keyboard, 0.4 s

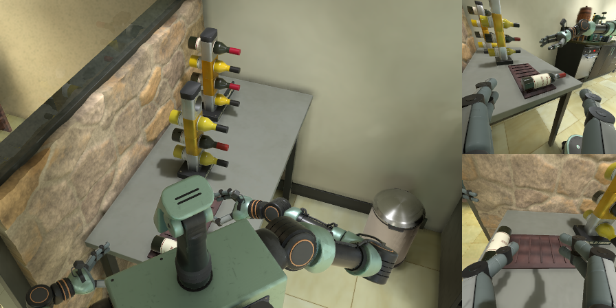R -56 1166 950, -83 39 39, 37 -13 92, 64, tips 0 -41 145, 12 40 147, -12 40 147. L -349 1193 750, 76 19 63, 64 -1 -77, 126, tips 0 75 145, 12 -74 147, -12 -74 147. Base. Camera 1327, 0 70 72, 100 0 0

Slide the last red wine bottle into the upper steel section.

R> a34 f40 s76 k1
